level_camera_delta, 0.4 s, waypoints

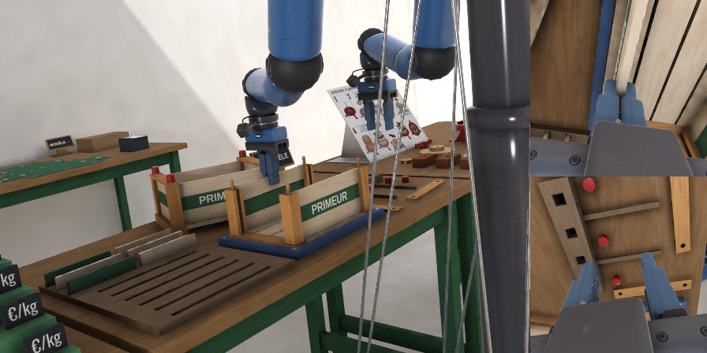R 289 215 1624, 0 100 0, 74 0 -67, 46. L -21 277 1379, 0 100 0, 74 0 -68, 7. Base. Camera 383, -2 19 98, 99 13 0

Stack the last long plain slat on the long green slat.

R500500500 L501504500500500500493 B500500500
